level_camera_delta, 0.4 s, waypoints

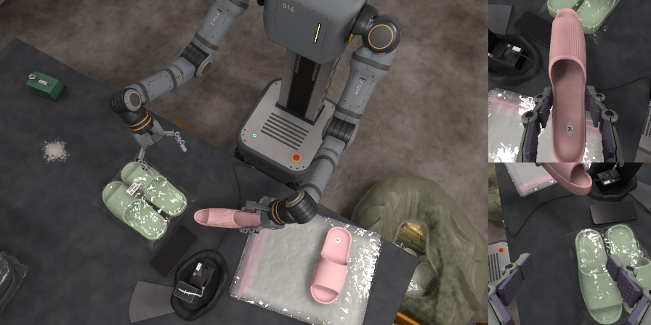R -226 1085 421, 39 80 -45, -75 -1 -66, 106. L 8 1129 256, -60 80 5, 8 0 100, 49. Camera 1250, 0 93 36, 100 0 0

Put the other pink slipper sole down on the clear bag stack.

R464482563501533500500 L539500491500445500489
